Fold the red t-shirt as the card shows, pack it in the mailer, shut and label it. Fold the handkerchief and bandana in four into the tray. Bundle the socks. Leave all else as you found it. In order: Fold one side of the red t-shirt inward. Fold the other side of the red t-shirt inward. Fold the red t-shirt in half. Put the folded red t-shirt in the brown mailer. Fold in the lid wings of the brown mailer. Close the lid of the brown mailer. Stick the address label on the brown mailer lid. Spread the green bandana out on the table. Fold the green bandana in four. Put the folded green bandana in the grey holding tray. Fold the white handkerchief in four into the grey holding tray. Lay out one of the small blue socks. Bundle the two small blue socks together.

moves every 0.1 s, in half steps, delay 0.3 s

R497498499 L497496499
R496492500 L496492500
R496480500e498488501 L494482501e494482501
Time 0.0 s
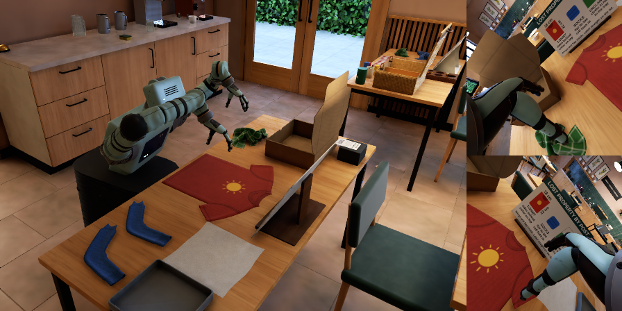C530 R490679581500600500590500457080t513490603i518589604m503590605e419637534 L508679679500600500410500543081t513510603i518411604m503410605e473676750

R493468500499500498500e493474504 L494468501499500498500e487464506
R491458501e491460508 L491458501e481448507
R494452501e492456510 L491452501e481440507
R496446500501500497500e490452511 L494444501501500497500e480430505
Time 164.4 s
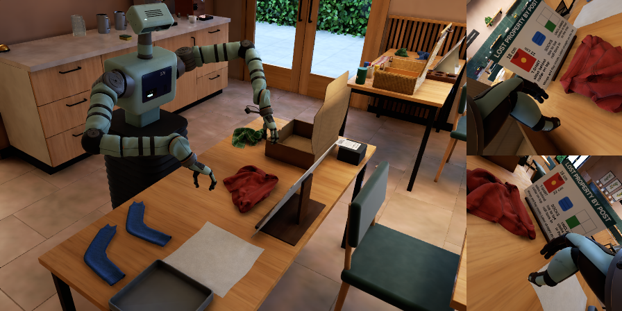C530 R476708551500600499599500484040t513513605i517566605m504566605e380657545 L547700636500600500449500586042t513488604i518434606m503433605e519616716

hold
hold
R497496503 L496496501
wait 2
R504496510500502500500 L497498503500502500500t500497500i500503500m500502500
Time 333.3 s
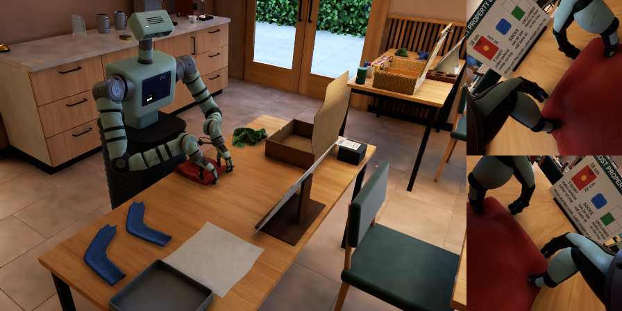C530 R477737605499600501591501459046t512510604i518568605m504569605e387707590 L495736630499600501429499571046t512490605i518432605m504431605e479707720

Rt501499500
L499510501499498499500
R499510499502500506500 L499512501504498504500
R500512497506500510500t501499501 L501514501506498510500t502502500
R501510499505500506500 L501512501504498507500
Rt501499501 L499510501501500501500
hold
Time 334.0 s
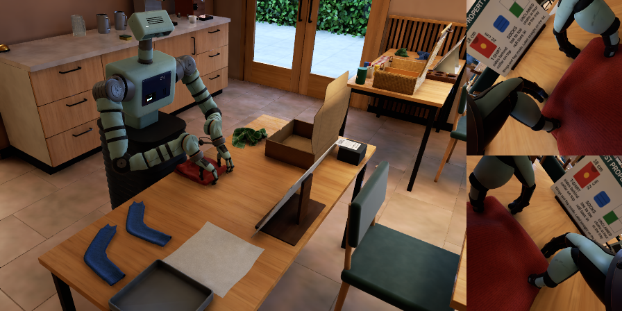C530 R477737604494600504591507459046t513510604i518568605m504569605e389707590 L495737630494600504429493570046t512490605i518432605m504431605e479707718

Lt502501500
Rt500501500i500497500m500498500 Lt501498500i500503500m500503500
R496506501t500504500i500495501m500495501 L496506504t501495500i500505500m500505500
R494504500i500495501 L496504504
R494502500t500505500i500495500m500495500 L496504504t501495500i500505500m500505500
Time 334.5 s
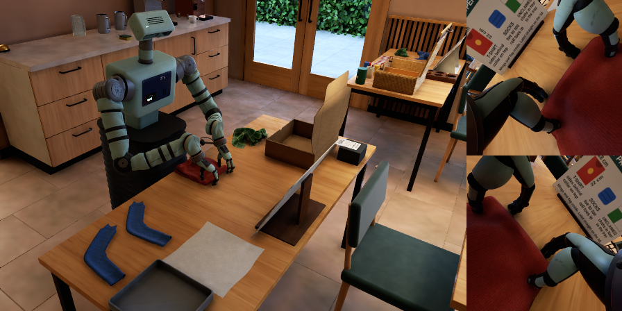C530 R478737604493600505591508459046t512509605i518568605m504568605e390707590 L495737630493600505429492570046t512490604i518432605m504431605e479707717

R494502502i500494500m500494500 L496504504i500505500m500505500
R494502502t500505500i500494500m500494500 L496502504t501496500i500505500m500505500
R496502501i500495500m500494500 L497502505t501496500i500505500m500505500
R496502501t500505500i500494500m500494500 L497504505t501496500i500505500m500505500
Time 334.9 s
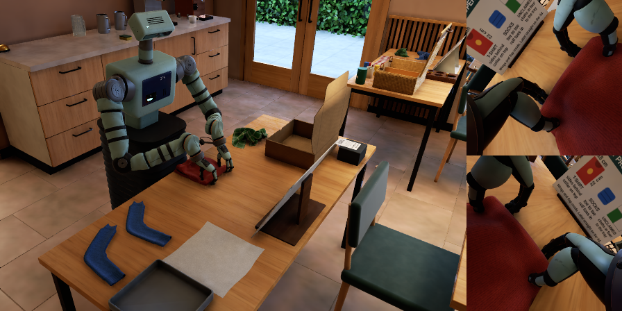C530 R477737605493600505591508459036t512513605i518561605m504562606e389707590 L494737631493600505429492570036t512487604i518438605m504438605e478707718

R493502501i500494500m500494500 L496504504t500496500i500505500m500505500
Rt500505500i500494500m500494500 L496502504t500496501i500506500m500505500
R496502501t500505500i500493500m500494500 L496502504i500506500m500505500
R494502502t500506500i500493500m500494500 L496504504t501496501i500506500m500505500
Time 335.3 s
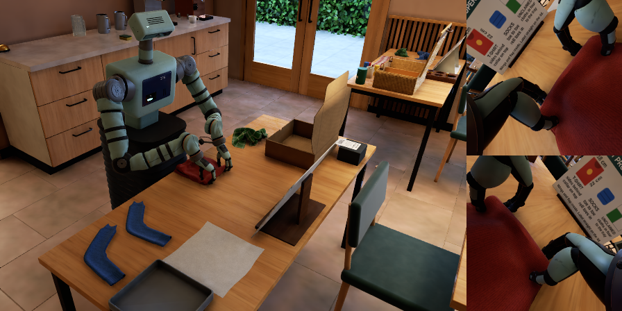C530 R476737605493600505591508459025t513516605i518554606m504554606e388707591 L494737632493600505429492570027t512483604i518444606m504444605e478707719

Rt500506500i500493500m500494500 Lt501495500i500506500m500505500
R496502501t500506500i500492499m500494499 L496504504t501494500i500507500m500505500
R494504502t500507500i500491498m500493499 L496504504t501493500i500508499m500505500
R494504502t500503499i499491497m500493499 L497504505i500509499m500505500
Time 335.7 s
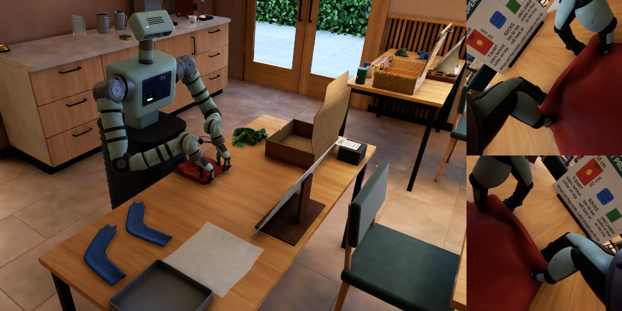C530 R475737605494600505591508459016t513519605i518548607m504548606e387707591 L493737632493600505429492570018t512480605i518450606m504450605e478707719

R494502502i499496499m500493499 L497504505t501498500i499509498m500506500
Rt500511498i499494498m500497498 Li499504499m500506499
Rt502525493i498486494m500494495 L497504503t500499499m500507499
Rt503536485i497478488m501490493 Lt500490498i499507498m500503499
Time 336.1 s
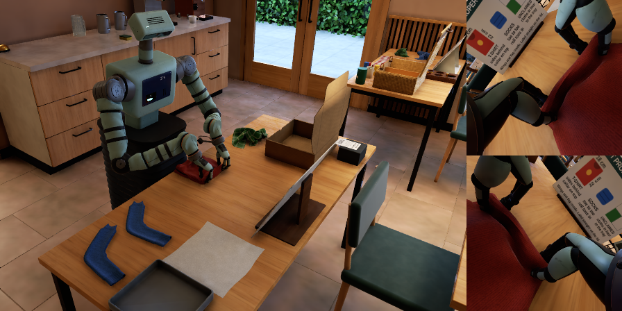C530 R474737606494600504591508459010t513520605i518544606m504542606e387708591 L493736633494600505429492570011t513478605i519454607m504455606e477708720

Rt504538481i496476486m501488492 Lt502476492i498516493m501506496
Rt504538481m502487493 Lt504465485i497524488m501510493
Lt505462481i496524486m501512492
hold
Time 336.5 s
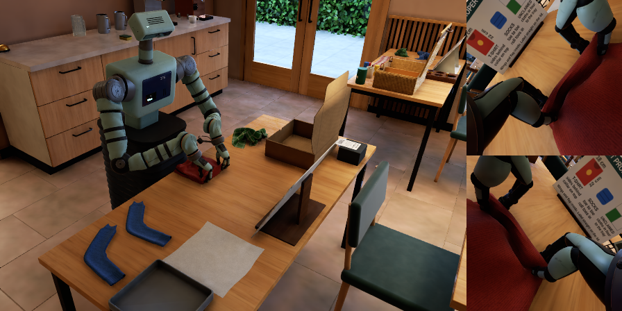C530 R474737606494600505591508459004t513525604i518541605m502542605e387708591 L492736633494600505429492570005t513476605i519459605m504458605e477708720

Ri497476486 Lt505462481i496523486m501512493
Rm501486492
hold
hold
R499494499 L501494501m500513493
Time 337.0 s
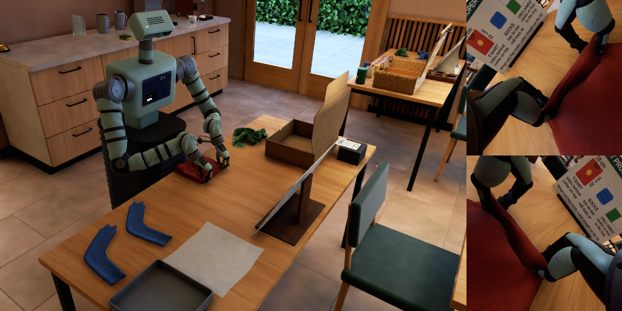C530 R474737606494600504591508459004t513525604i518541605m504542606e387708591 L492736633493600504429492570004t513475604i518459605m504458605e477708720

R499484499 L501484501
R500472497t505537481 L501474499i496524486
R500462497499502499500 L501462499
R500454500m501486492 L503454500500500497500
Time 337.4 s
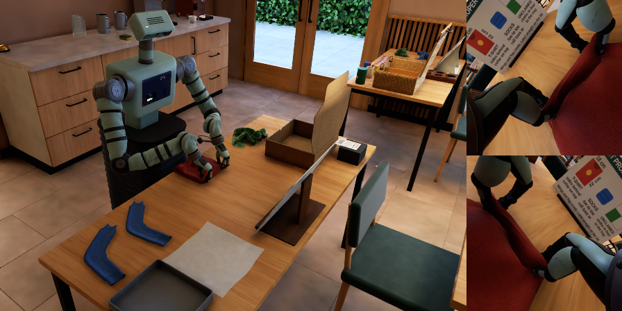C530 R474736606494600505591508459004t513525604i518541605m503542606e387708591 L493736633493600505429492570003t513475604i518459605m504458605e477708720

R501450499497500500500 L504450499499500496500t505462481i496525485m501514492
R503450497 L506450498
R506450495499500499500 L506450498499500499500
R507450493497500497500 L507452496497500497500
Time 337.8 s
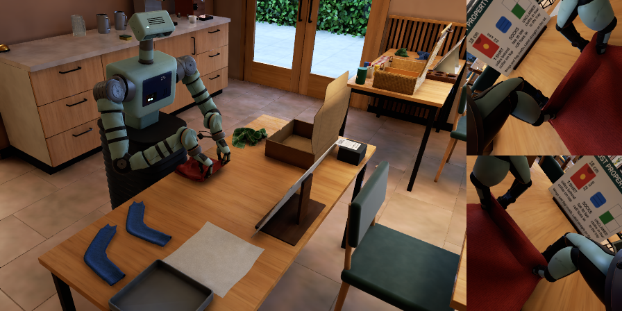C530 R475726605494600504591507458004t513525604i518541605m504542606e390707592 L494726632495600504429494570003t513475605i518459605m504459605e478707717

R507452493496500496500 L509450495496500496500t505461480e514488480
R509450495496500496500 L509450495498500494500
R509450495496500496500e526488493 L509450495498500494500
R507450493498500494500 L509452495496500496500
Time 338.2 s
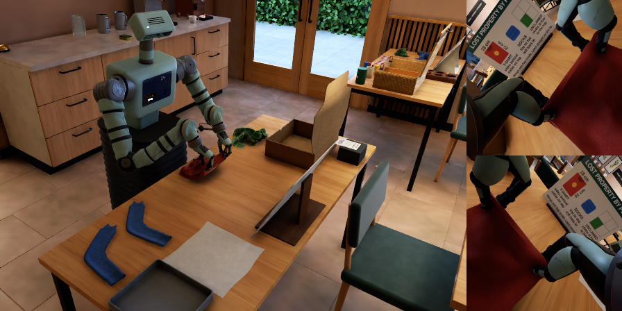C530 R477717604496600502591504458004t513525604i518541605m504542606e395706592 L495717631496600502429496570003t513475605i518459605m503459606e479706712

R507452493498500494500 L509452495496500496500
R509452495496500496500 L509450495498500494500
R509450495496500496500 L507450493498500494500
R507450493495500494500 L509452495496500493500
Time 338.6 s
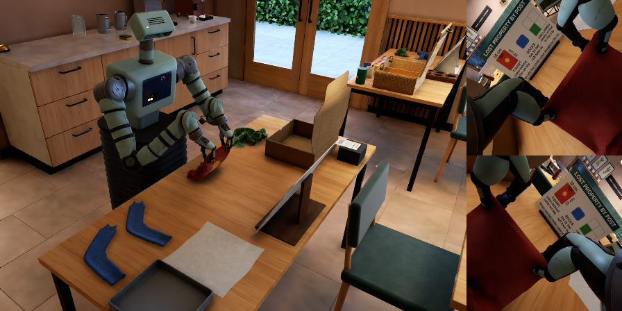C530 R479706602500600500591500458003t513525604i518541605m504542606e400704592 L498706630500600500429500570003t513474605i518459605m503459606e481704707

R507450493495500494500i496475485 L509452495496502493500
R509452495495498494500 L509450495496502493500e518480481
R509452495495498494500t504537481 L509450495495500494500e532472488
R509456495496500493500m501485491 L509456495495500494500e539470495
